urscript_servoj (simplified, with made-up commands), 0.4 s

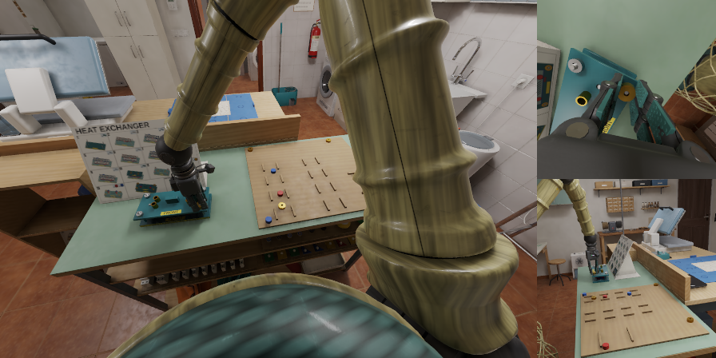R joints 140 0 39 117 -41 -38 156, 570 78 84, -1 0 -100, -100 -1 1, 23. Torso joints 606. Base. Head -19 46. Camera 126 -27 597, 66 -23 -71, -33 -94 0
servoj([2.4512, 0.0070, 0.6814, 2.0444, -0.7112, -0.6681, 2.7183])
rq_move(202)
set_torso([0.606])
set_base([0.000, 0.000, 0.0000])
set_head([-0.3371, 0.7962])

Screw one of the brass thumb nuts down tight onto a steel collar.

servoj([2.3979, 0.0644, 0.7449, 2.0478, -0.8419, -0.7306, 2.4444])
rq_move(168)
